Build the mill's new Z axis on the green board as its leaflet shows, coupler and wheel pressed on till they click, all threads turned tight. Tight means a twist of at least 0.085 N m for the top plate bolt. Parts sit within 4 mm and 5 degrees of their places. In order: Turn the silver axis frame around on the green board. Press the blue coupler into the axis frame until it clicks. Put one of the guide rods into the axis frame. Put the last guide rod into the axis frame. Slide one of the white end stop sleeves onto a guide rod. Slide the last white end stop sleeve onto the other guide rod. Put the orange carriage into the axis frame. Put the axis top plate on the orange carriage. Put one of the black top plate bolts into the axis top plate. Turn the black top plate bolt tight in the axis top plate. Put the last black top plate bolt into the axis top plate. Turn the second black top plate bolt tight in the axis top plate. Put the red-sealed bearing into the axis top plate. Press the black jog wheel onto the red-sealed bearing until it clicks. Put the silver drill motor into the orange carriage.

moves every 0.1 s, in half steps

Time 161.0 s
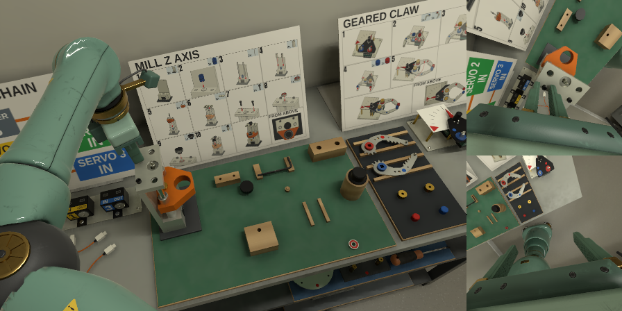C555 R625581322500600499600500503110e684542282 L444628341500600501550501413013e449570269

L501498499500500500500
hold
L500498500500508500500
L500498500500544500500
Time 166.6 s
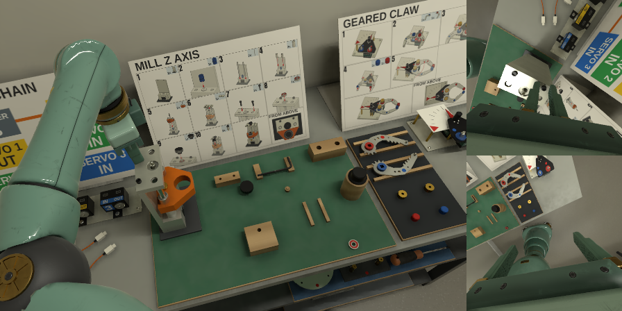C555 R625581322500600499600500503110e684542282 L444628341500600501443499582019e448578269

L501498499500390497500
L500500500501390499500
L499498499500390500500
L499498499499390499500
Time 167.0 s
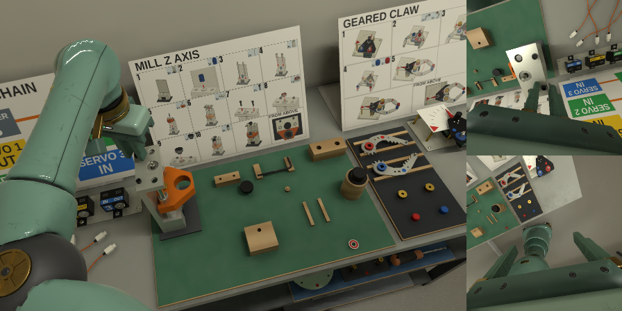C555 R625581322500600499600500503110e684542282 L444628341499600501401499516019e448576268

L500498500500390497500e501484501
L501500499500388497500
L501498499499390499500
L501498499499390499500
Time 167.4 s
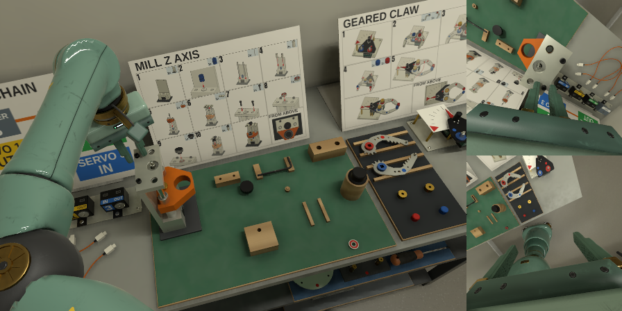C555 R625581322500600499600500503110e684542282 L444628341500600500420500440019e449574269

L500498500500390500500
L500498500500390500500
L501498499501390499500
Re501500499 L500498497501390499500e501484499
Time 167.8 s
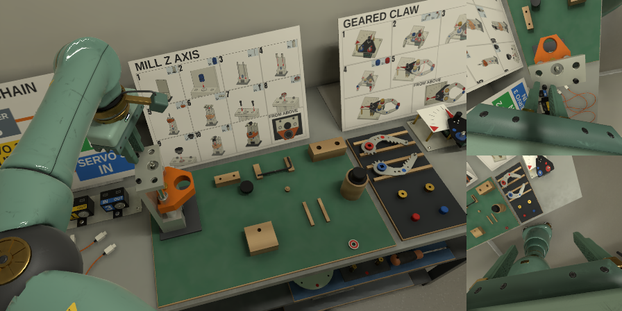C555 R625581322500600499600500503110e684542282 L444628341500600501487501401019e449572269

L499500499499392499500
L500500500500418500500
L501502499500448500500
L500500497500476500500
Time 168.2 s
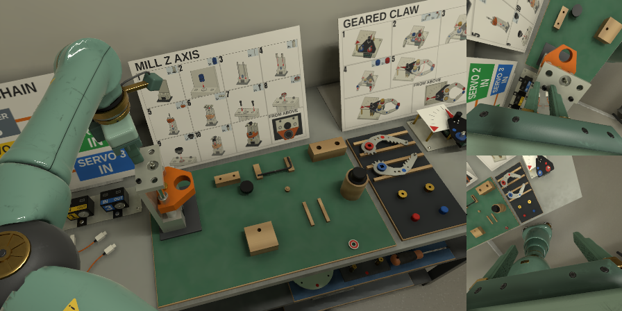C555 R625581323500600499600500503110e684542282 L444628341500600501543501410019e450570269

L500498500
L500498500
L500498500500500500481
hold
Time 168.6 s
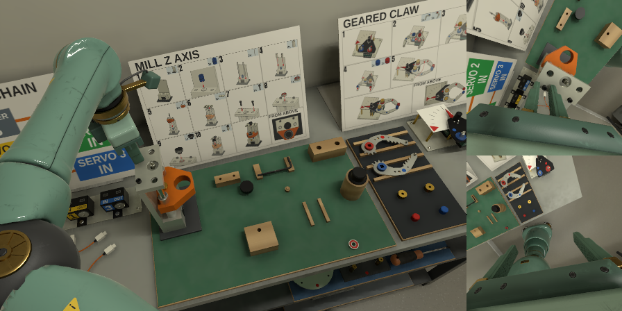C555 R625581322500600499600500503110e684542282 L444628341500600500549500413011e450569269

hold
hold
L500498500500508500500
L500498500501544501500
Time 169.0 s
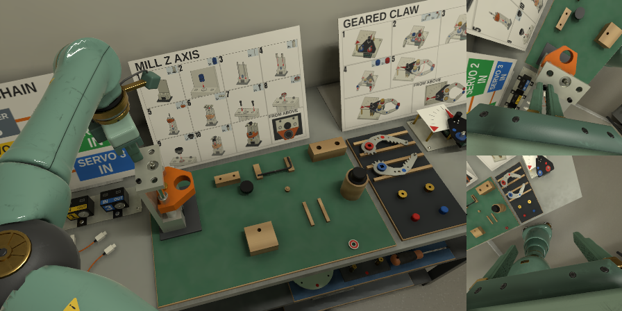C555 R625581322500600499600500503110e684542282 L444628341500600500548500412008e450569269

L500498500501586501500
L500498500500608500500
L500498500500610500500
L501498499501610501500
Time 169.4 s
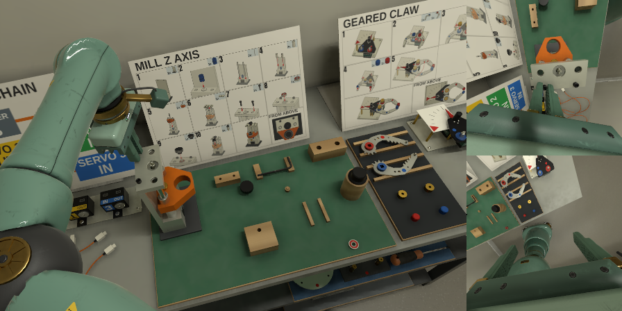C555 R625581322500600499600500503110e684542282 L444628341500600500480500402008e449572269

L501498499501610501500e497506500
L501500499500612500500
L500500497500610500500
L500500497500610500500
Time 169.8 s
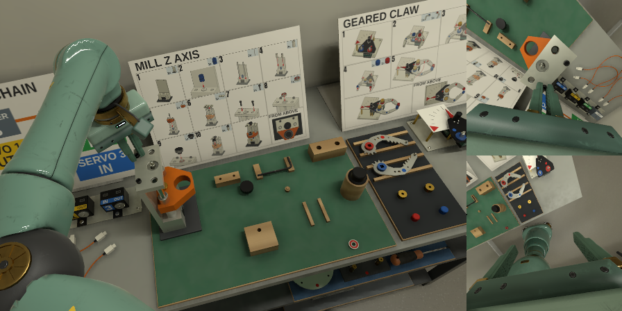C555 R625581323500600499600500503110e684542282 L444628341500600501416501446008e449574268

L500500497500610503500
L500500497500612503500
L500500497500610503500e499506499
L500500497499610501500
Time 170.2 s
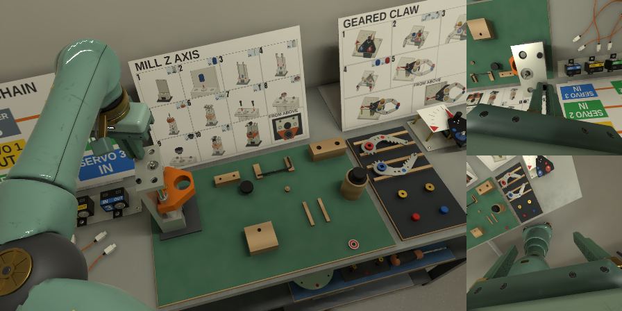C555 R625581323500600499600500503110e684542282 L444628341500600501403500523008e448576268

L500500497499612501500
L500500497500612500500
L499500499501610501500
L499500499501610501500e500504500
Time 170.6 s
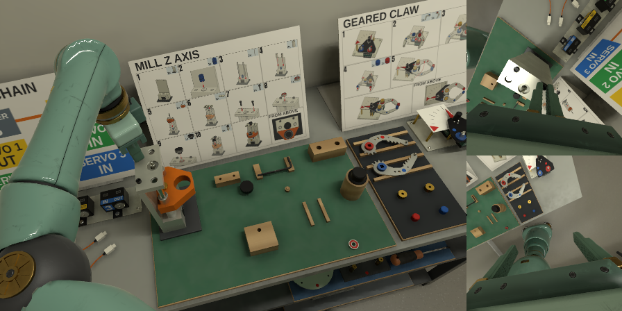C555 R625581322500600499600500503110e683542282 L444628341500600501449500586008e448579269

L499500499501610501500
L499500499501610501500
L499500499501610501500
L499500499500612503500
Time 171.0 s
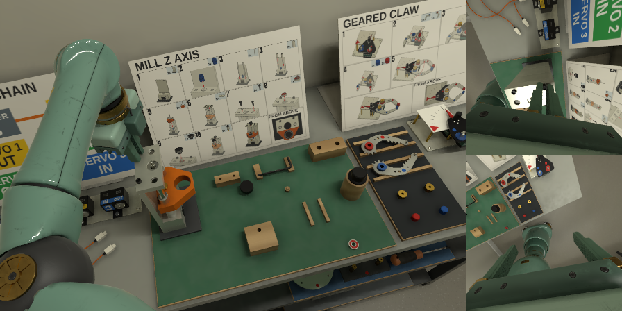C555 R625581322500600499600500503110e684542282 L444628341501600500527499596008e449580269

L499500499501610501500
L499500499501612501500
L499500499501610501500e499504499
L499500499501610501500
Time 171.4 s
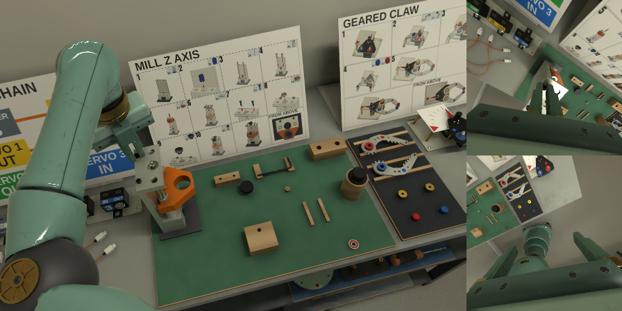C555 R626581322500600499600500503110e684542282 L444628341500600500588500548008e449582269

L499500499501612501500
L500500500501612501500
L500500500501606501500
L500500500501582501500
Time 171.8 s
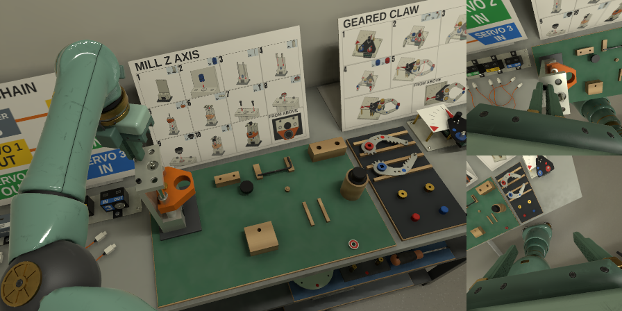C555 R625581322500600499600500503110e684542282 L444628341500600501596500471008e449584269

L500500500500554500500
L500500500500526500500
hold
hold
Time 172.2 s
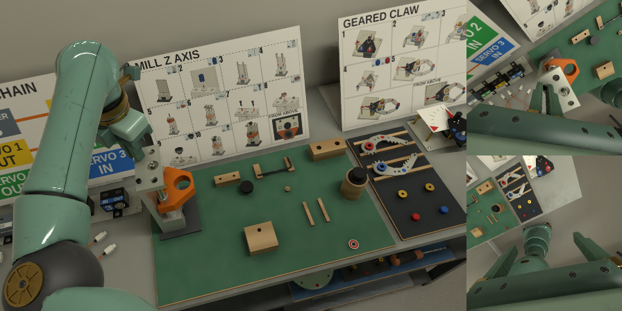C555 R625581322500600499600500503110e684542282 L444628341500600501585500448008e449585270

L500500500500500500510
hold
hold
L501498499
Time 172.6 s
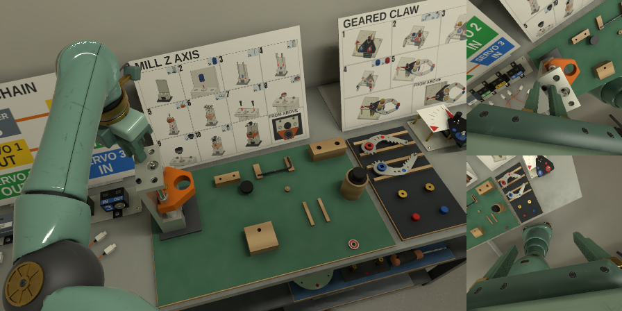C555 R625581323500600499600500503110e684542282 L444629341500600500585500448018e449585270

L501498499500492500500
L500498497500454500500
L500498500500414500500
L500498500500394500500e499484496
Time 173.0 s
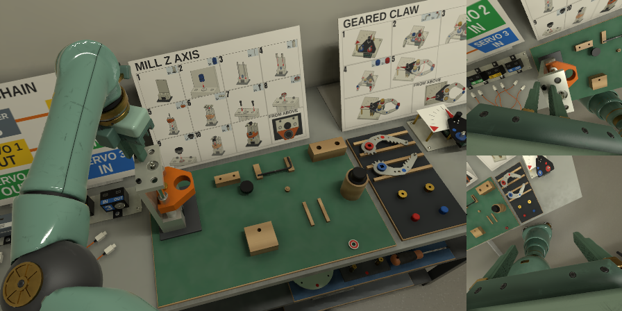C555 R625581322500600499600500503110e684542282 L444628341500600501597500477018e449584269

L500498500500390500500
L500498497500390500500
L500500497499390499500
L500500500500388497500
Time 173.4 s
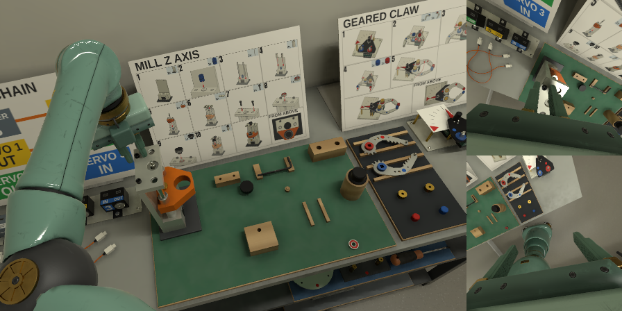C555 R625581322500600499600500503110e684542282 L444628341500600500584500554018e448582269

L500498500501388499500
L500498497500390500500
L500498497499390499500
L500498500499390499500e501486501
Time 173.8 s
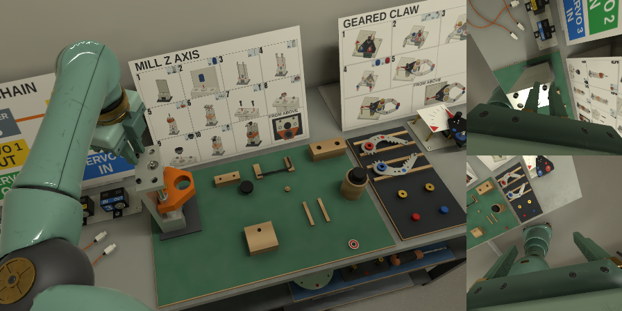C555 R625581322500600499600500503110e684542282 L444628341500600501529499596018e448581269

L500498500499390499500
L500498500500390500500
L501500499500388500500
L500500497499390499500
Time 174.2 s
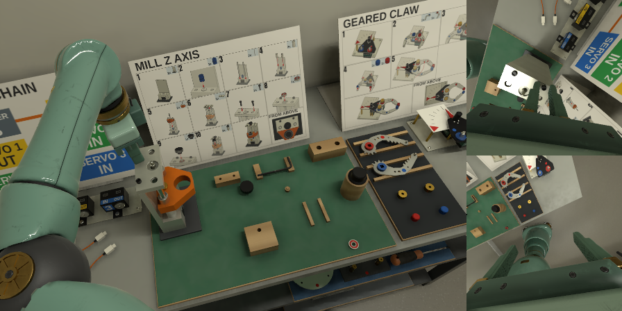C555 R625581322500600499600500503110e684542282 L444629341499600501443499582018e448578269

L500498500500390497500
L500498500501388499500e500484500
L500498500500390500500
L500498497499390499500
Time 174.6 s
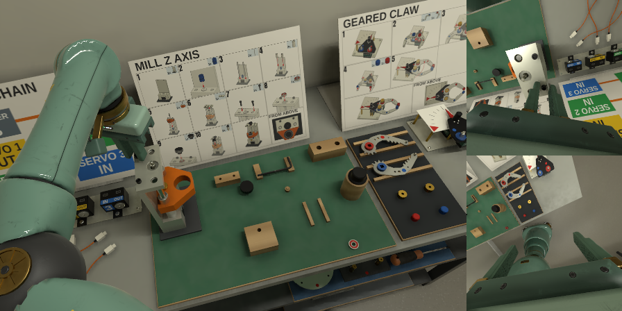C555 R625581322500600499600500503110e684542282 L444628341500600501401499516018e449576268

L500500497499390499500
L500498500501390499500
L500498500501390499500
L501498499500390497500
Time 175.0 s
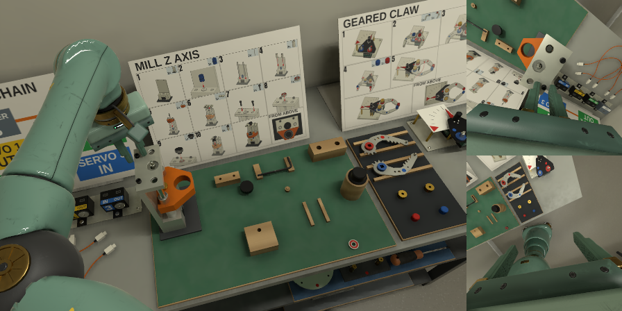C555 R625581322500600499600500503110e684542282 L444628341500600501420500440018e449574268

L501498499499388499500e501486501
L500500500499388499500
L500498500500390500500
L501498499500390500500
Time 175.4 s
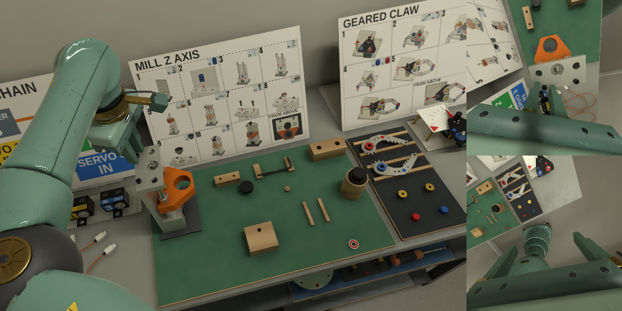C555 R625581323500600499600500503110e684542282 L444628341500600500488500401018e449572269

L501498499501394499500e503486500
L499498499501418499500
L499496499500448500500
L501498499500476500500
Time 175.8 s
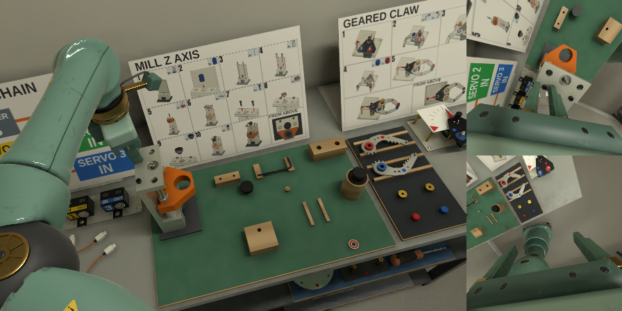C555 R625581322500600499600500503110e684542282 L444628341500600501546501411018e450570269

L501498499500492500500
hold
L500498500500500500482
L500500500
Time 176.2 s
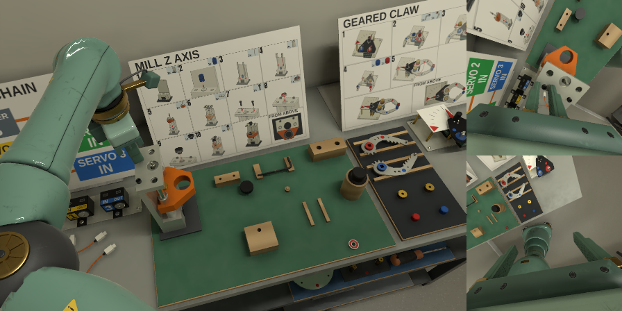C555 R625581322500600499600500503110e684542282 L444628341500600501550501413009e450569269

hold
hold
L500500500500508500500
L500500500500544500500
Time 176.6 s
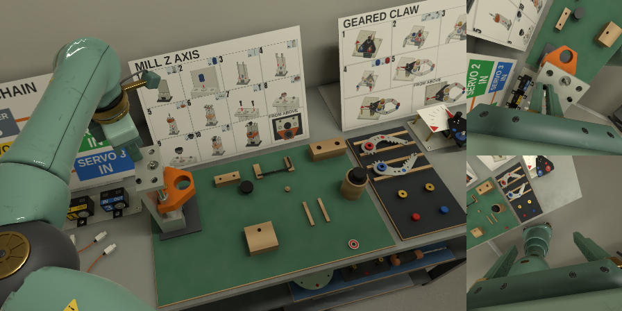C555 R625581322500600499600500503110e684542282 L444628341500600501545501411009e450569269

L500500500500584500500
L500500500500604500500
L500500500501608501500
L501500499501608501500e496506499
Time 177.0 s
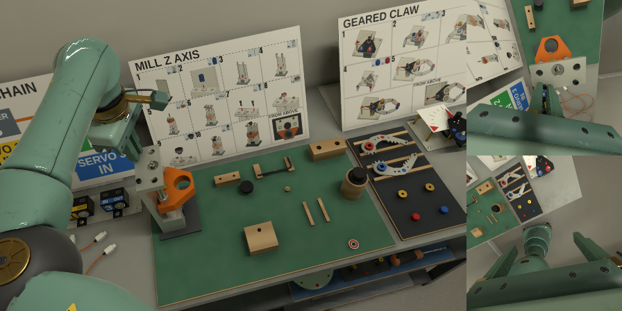C555 R625581322500600499600500503110e684542282 L444628341500600501473501404009e449572269

L501500499501608501500
L501500499500608500500
L500500497500608500500
L500500497499608501500
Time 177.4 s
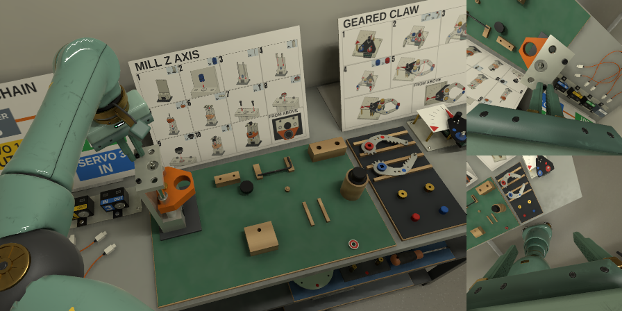C555 R625581323500600499600500503110e684542282 L444628341500600501418501443009e449574268

L500500497500608503500
L500500497501608501500
L500500497500608500500e500504503
L500500497499608501500
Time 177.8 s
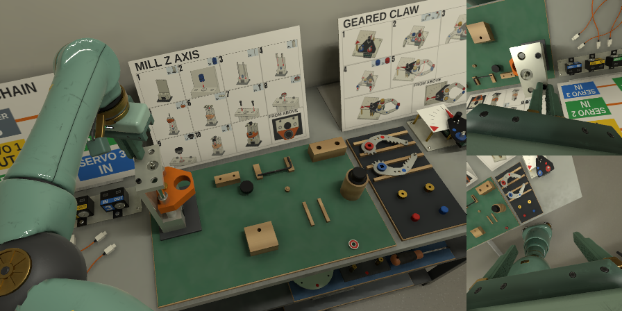C555 R625581323500600499600500503110e684542282 L444628341500600501404500527009e448576268

L500500497500608503500
L499500499500608503500
L499500499499608501500
L499500499501608501500
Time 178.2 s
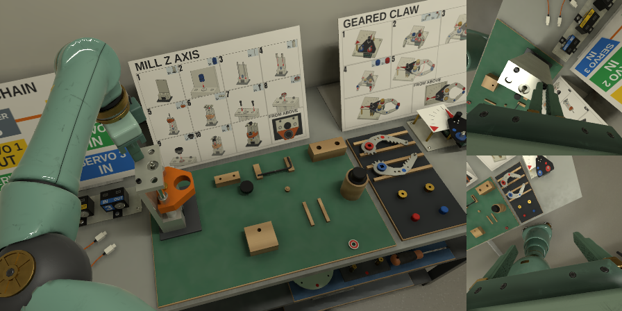C555 R626581322500600499600500503110e684542282 L444628341500600500451500587009e449578269

L499500499501608501500
L499500499501608501500
L499500499501608501500e499504496
L499500499501608501500
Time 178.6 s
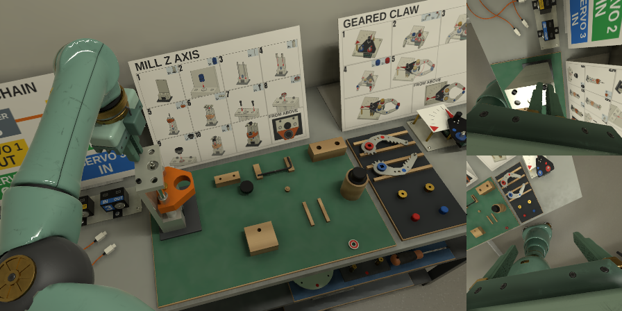C555 R625581322500600499600500503110e684542282 L444628341500600501527499596009e448580269

L501500499501608501500
L501500499500608503500
L500500497501610501500
L500500497500610500500
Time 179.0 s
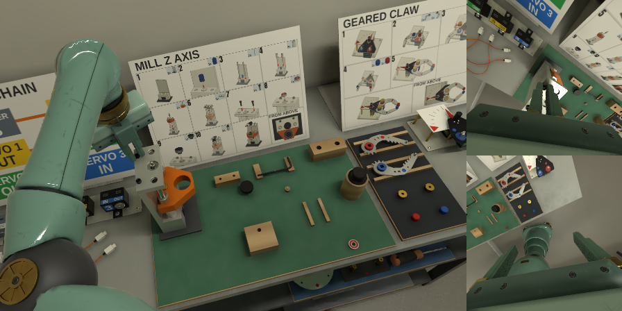C555 R625581322500600499600500503110e684542282 L444628341500600501587500549009e448582269

L500500497500606500500
L499500499500580500500
L500500500500552500500e501500501
L500500500500526500500
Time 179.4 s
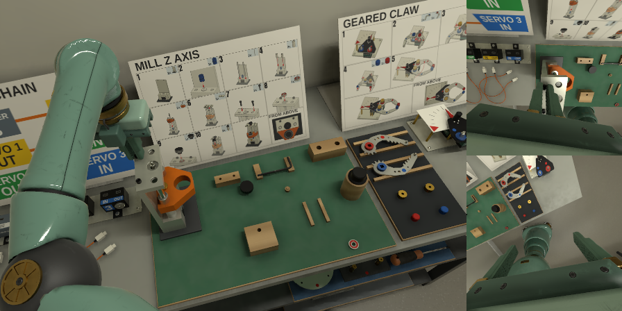C555 R625581322500600499600500503110e684542282 L444628341500600500600500500008e449584269

hold
hold
L499500499501542501500
L499500499501580501500
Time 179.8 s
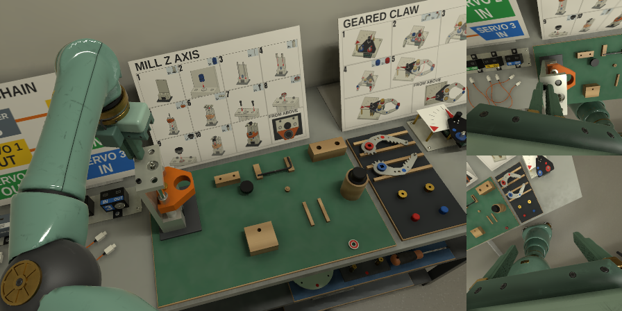C555 R625581322500600499600500503110e684542282 L444628341500600501599500487008e449584269

L499500499500576500500
L500500500500552500500
L500500500500528500500
hold
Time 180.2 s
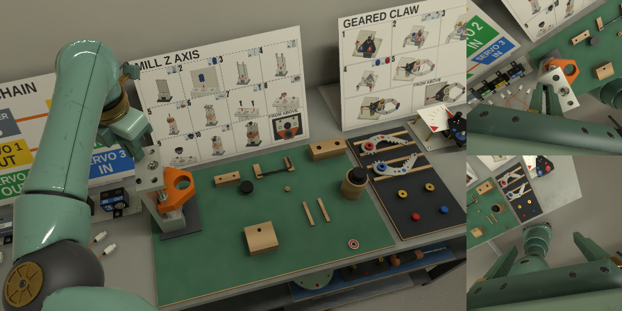C555 R625581322500600499600500503110e684542282 L444628341500600501586500449008e449585270

hold
L499500499500500500510
hold
hold
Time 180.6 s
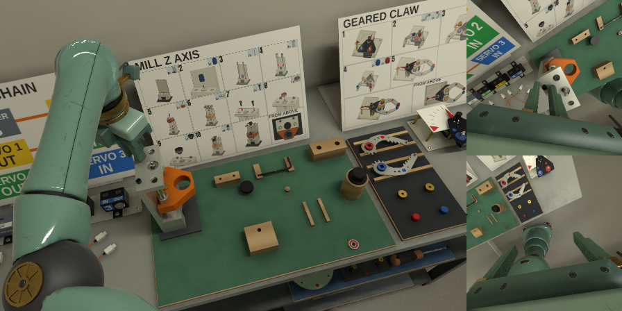C555 R625581322500600499600500503110e684542282 L443628341500600500586500449018e449585270

hold
L501496499
L501486499
L503474497
L510462496
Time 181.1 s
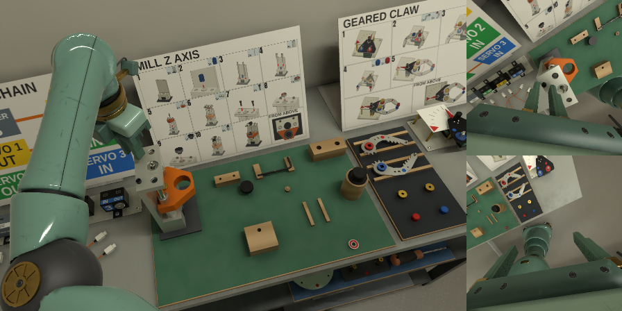C555 R625581322500600499600500503110e684542282 L444625341500600501586500449018e449584270

L524456493501502499522
L551466487504502499500
L575484480506500497500
L594500476509500494500e485496470
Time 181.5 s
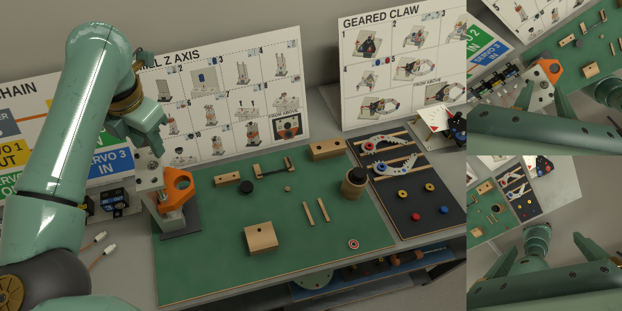C555 R625581322500600499600500503110e684542282 L456619338501600504585501448040e447582267

L605510473513500490500
L609516472514500489500
L609520472514500489500
L608524473514500489500
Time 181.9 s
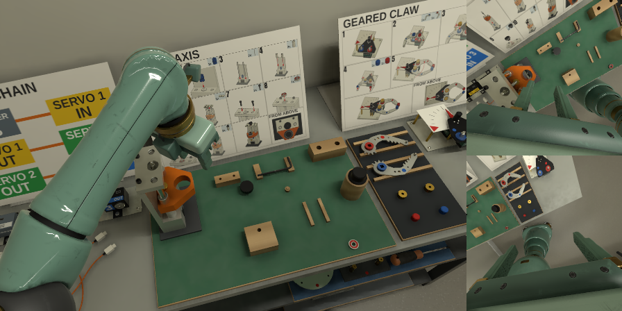C555 R625581322500600499600500503110e684542282 L478623332507599515585501448040e444583261

L611528473513500487500
L608530473513500487500
L606532475514502489500
L606534475514502489500
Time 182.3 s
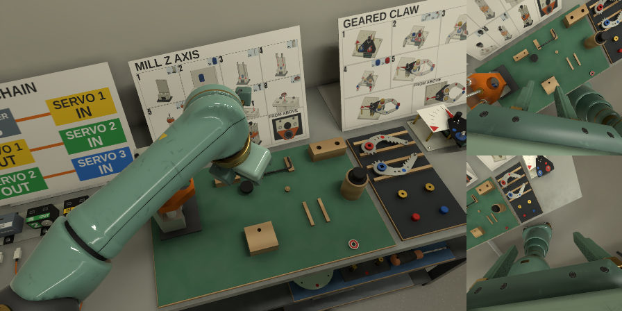C555 R625581322500600499600500503110e683542282 L500629327514596524585501448040e444586260

L606536475514500489500
L606540475514500489500e514518529
L604542475516500490500
L601544475516502490500
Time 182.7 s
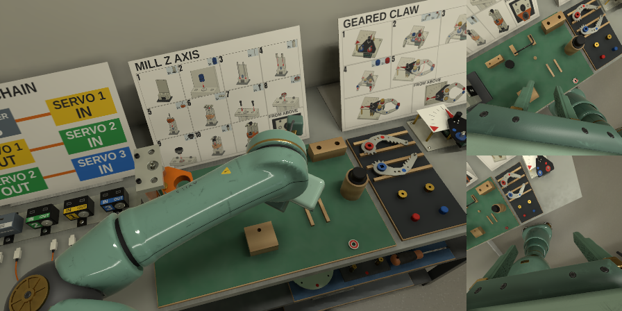C555 R625581322500600499600500503110e684542282 L522638322520592534585501448040e447590266

L601546475514502489500
L599550476514502489500
L597554476514500489500
L592562477516500490500
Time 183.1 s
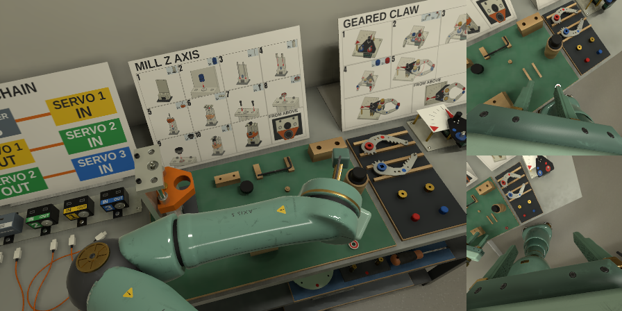C555 R625581322501600499600500503110e684542282 L542648317527586543585499447040e455601276

L587568480514500492500
L572572483511500492500
L555572485509500494500
L531558489
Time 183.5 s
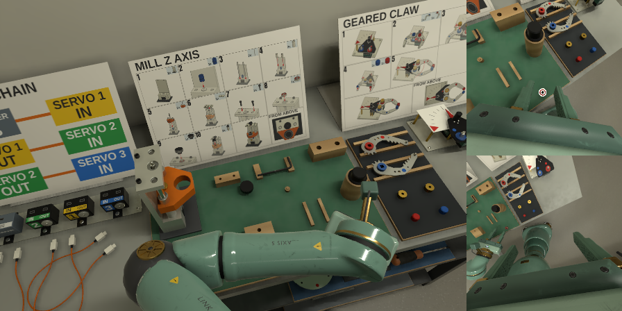C555 R625581322500600499600500503110e684542282 L555663313531582549585500447040e466616281

L514540495
L504520499
hold
hold
hold
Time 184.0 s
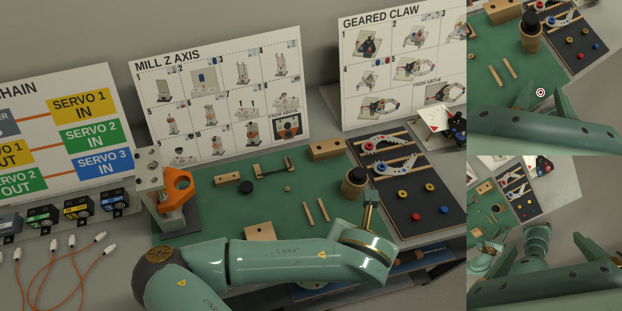C555 R625581322500600499600500503110e684542282 L556667313531581549585500447040e467620280

L499508499
L497520500501502499500
L497536500
L499546499
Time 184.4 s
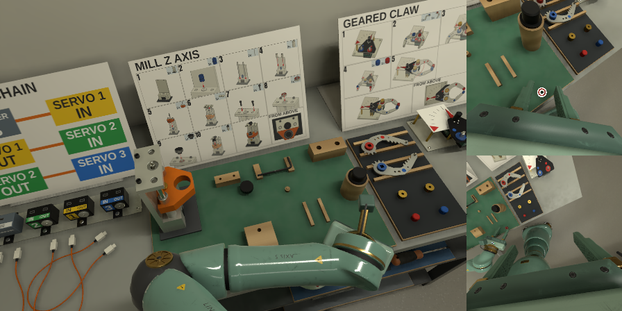C555 R625581322500600499600500503110e684542282 L556672313532581549584499446040e467621278

L500542497
L499532499501500501500
L500522500
L501518499
